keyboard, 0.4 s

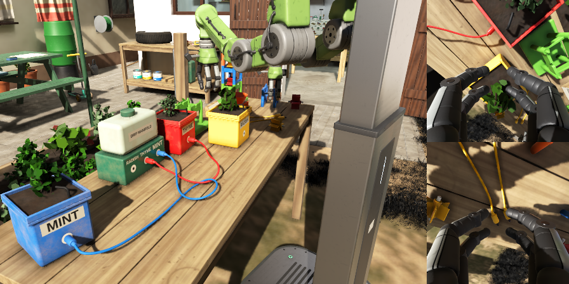R 296 425 1607, 0 100 0, 7 0 100, 26, tips 18 -21 147, 18 21 146, -18 21 146, -18 -21 146. L -21 298 1275, 2 100 1, -42 0 91, 27, tips 18 22 146, 18 -22 147, -18 -22 147, -18 22 147. Base. Camera 542, 0 38 92, 100 1 0

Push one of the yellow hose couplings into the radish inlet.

R> d18 f45 s13 q11 j1
